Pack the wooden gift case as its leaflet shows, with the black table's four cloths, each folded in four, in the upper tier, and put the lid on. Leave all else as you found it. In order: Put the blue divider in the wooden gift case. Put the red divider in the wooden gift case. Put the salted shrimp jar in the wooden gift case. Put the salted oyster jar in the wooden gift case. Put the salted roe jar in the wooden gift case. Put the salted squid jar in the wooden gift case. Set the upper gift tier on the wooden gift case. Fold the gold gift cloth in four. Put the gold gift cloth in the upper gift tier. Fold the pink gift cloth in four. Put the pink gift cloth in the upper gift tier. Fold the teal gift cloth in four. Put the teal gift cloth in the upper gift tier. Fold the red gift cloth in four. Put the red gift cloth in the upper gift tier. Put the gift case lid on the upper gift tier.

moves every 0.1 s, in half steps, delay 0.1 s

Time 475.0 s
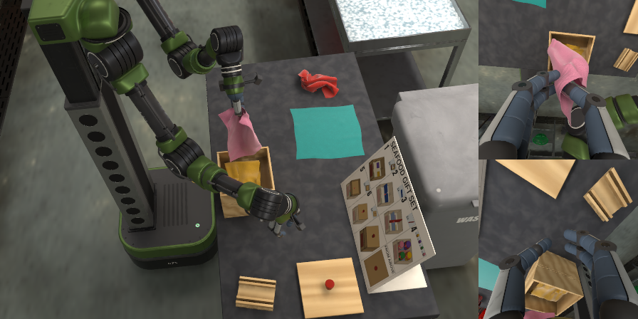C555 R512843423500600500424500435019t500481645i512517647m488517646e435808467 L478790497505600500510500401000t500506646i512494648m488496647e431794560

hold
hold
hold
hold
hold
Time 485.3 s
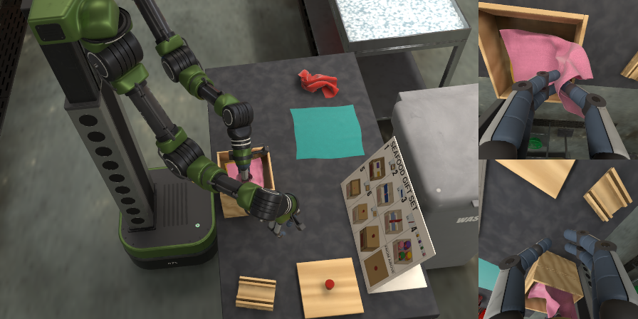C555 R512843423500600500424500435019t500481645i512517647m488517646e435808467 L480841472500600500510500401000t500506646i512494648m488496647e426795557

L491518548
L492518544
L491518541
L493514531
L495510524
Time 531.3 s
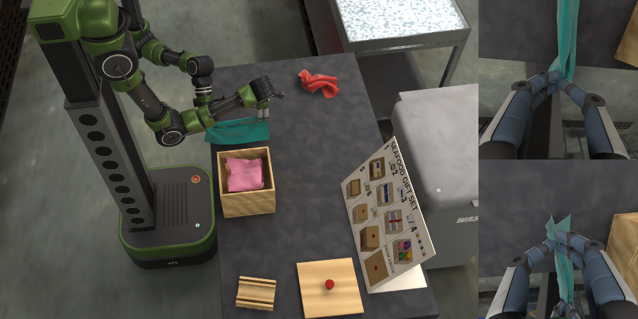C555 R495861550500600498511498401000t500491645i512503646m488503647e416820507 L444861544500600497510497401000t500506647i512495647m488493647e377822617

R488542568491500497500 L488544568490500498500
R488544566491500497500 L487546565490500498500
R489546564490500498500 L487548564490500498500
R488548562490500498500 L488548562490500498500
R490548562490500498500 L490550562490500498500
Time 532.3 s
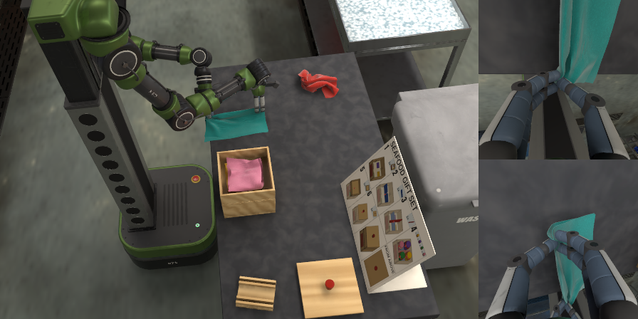C555 R492881578502598481511481402000t500491645i512503646m488503647e423816520 L441881572501598481510481402000t500506647i512495647m488493647e354817616

R491524548491500497500 L491526548491500497500
R494516534 L492518533494498498500
R496508518
R497502508500500500500 L498504506500500500500
hold
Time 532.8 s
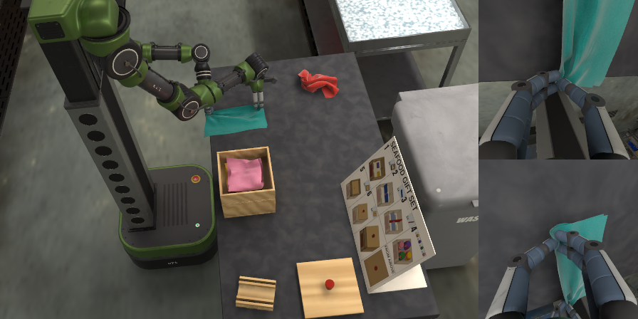C555 R491887587503597474510474404000t500491645i512503646m488503647e427813528 L440887582503597474511474404000t500506647i512495647m488493647e352817608

L498498499
L498498499
hold
hold
R499500497
L499500497
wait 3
L498500499
R498500499 L498502499
R497502501 L497504501
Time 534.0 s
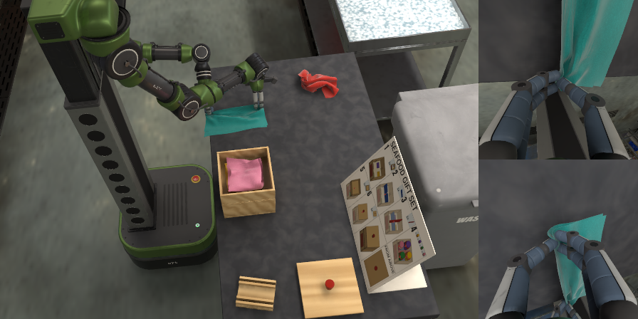C555 R491887587503597475510474404000t500491645i512503646m488503647e428813528 L440887582503597474510474404000t500506647i512495647m488493647e352817608

R499506502 L497506501
R499504502 L497506503
R499504502
hold
hold
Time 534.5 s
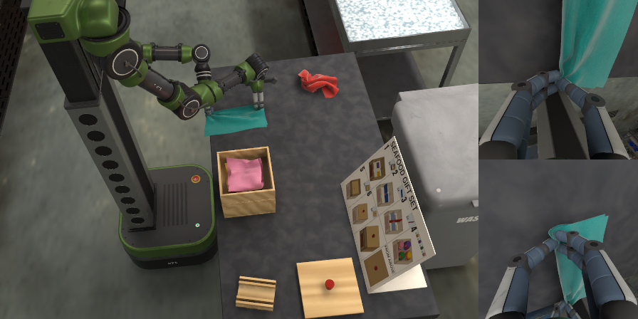C555 R491888588503597474510474404000t500491645i512503646m488503647e428812529 L439888583503597474510474404000t500506647i512495647m488493647e353817607

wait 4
Rt500505497i500497498m500496497 Lt500492496i500505497m500506497
Rt500498499i500505499m500505499 Lt500502498i500497499m500498499
Rt500492500i500512500m500512499 Lt500510499i500490499m500491499
Rt500490501i500513500m500513500 Lt500512500i500489500m500490500
Ri500510501m500511501 Lt500510500m500491500
Rm500505501
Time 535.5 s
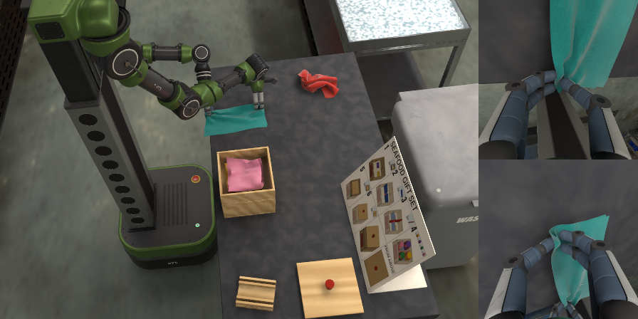C555 R491888588503597475510474404010t500485645i512512646m488512646e428812529 L439888583503597474510474404009t500514646i512488646m488487646e353817607

Rt500499500 Lt500501500m500498500
hold
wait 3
R498492499 L500492500502500501500
R498484499502500501500 L500484500
R496472500506500502500 L501472503506500502500
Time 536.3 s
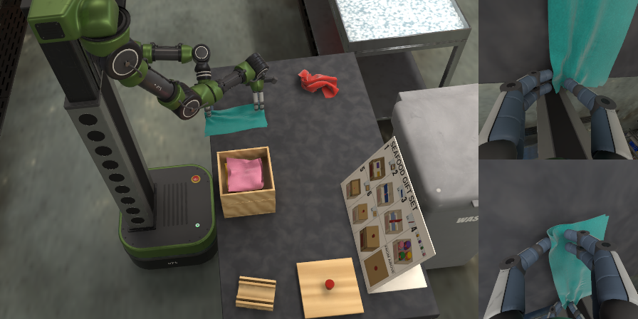C555 R491887588503597475510474404019t500482645i512517646m488517647e428812529 L439888583503597475510474404018t500518646i512483647m488483646e353817607

R496464500508500501500 L500462504508500501500
R497462501508500501500 L499464502508500501500
R497470501 L499470502506500500500
R498482499 L498482499
hold
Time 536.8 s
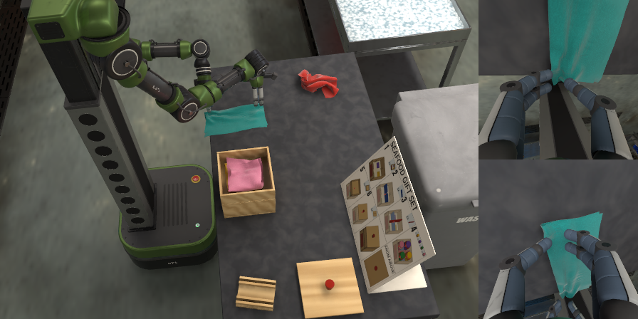C555 R491881589502598479510479403019t500482645i512517646m488517647e427814527 L440881584502598479510479403018t500518646i512483647m488483646e352816608

R498496499
L498500499
hold
R499498497 L499500497
R500490489502502501500 L501500492502500501500
R504476478506502500500 L504502484506500500500
R507454458510504502500 L507506469510500502500
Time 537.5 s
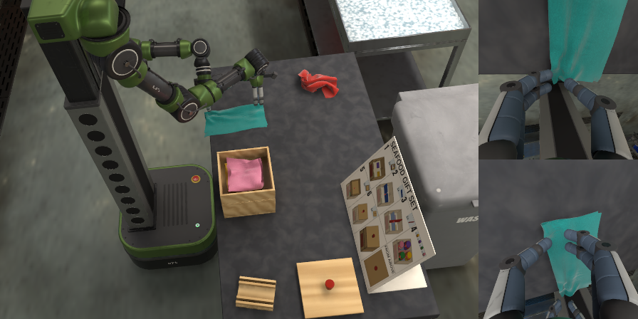C555 R491880589502598479510479403019t500482645i512517646m488517647e426814526 L440881584502598479510479403018t500518646i512483647m488483646e352816609

R513434441513504500500 L512510455515500501500
R516420421515506501500 L514512444516500502500
R518416411515508501500 L516514440519500501500
R520420401512508502500 L513516441519500501500
R522426395510510502500 L512520445517500500500
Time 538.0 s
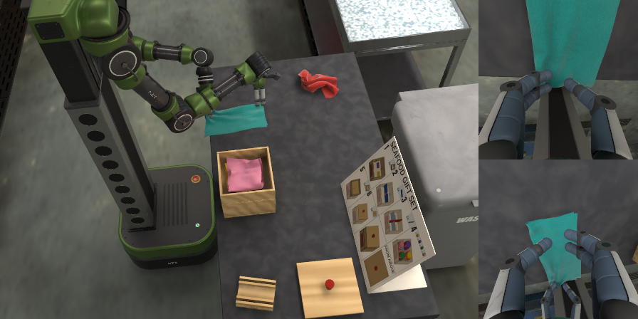C555 R493869578501599487507487401019t500482645i512517646m488517647e422817517 L442883576501599488510488401018t500518646i512483647m488483646e356818616

R521432391508510501500 L508522456513500500500
R522434389508512501500 L505520468508500501500
R522436389508512501500 L502518482506500502500
R522438389508512501500 L501514492
R523444387506514500500 L500510496
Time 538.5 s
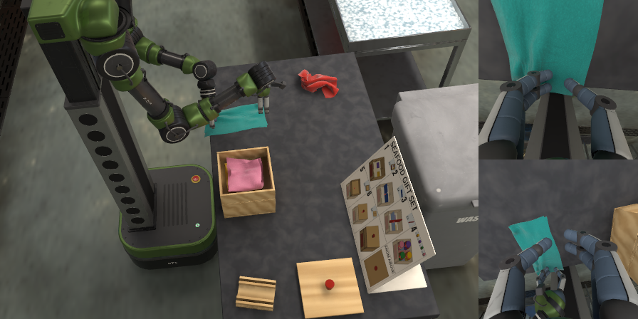C555 R497852554500600496499496400019t500482645i512517646m488517647e419819509 L444887566500600500510500401018t500518646i512483647m488483646e364820620

R521452384504516501500 L497506497
R523464380502520501500 L498502493
R523476379502522501500 L499500491
R525486375500524500500 L500500489t500501500
R523492374500524500500 L500500487
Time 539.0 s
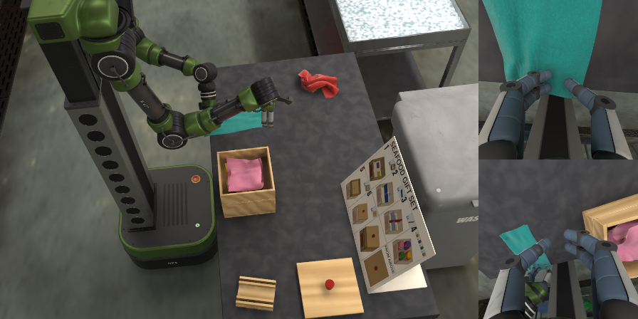C555 R502843529500600501486501401019t500482645i512517646m488517647e420820502 L444889565500600500510500401017t500517646i512483647m488483646e366820619

R524494372498526499500 L500500487
R523494374498526499500 L500500487t500502500i500500499
R523492374498526499500 L500500489
R523492374497526501500 L499498491
R519496373497526501500 L498492495500502500500
